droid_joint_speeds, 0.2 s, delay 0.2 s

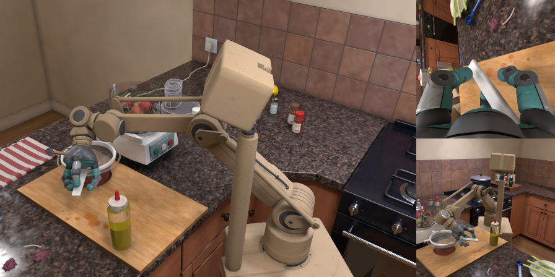R joints -62 53 102 48 108 75, 205 647 1036, -77 7 -63, 63 -6 -77, 48, tips 0 -36 119, 29 17 119, -29 17 119. Torso joints 25. Camera -832 458 1842, 83 -17 -53, -17 -98 5

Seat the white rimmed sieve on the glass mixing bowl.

[0.02, -0.09, -0.30, 0.04, 0.01, -0.01, 0.45, 0.000, -0.034, 0.000, 0.028, 0.017, 0.000, -0.031, 0.017, 0.000, 0.000]
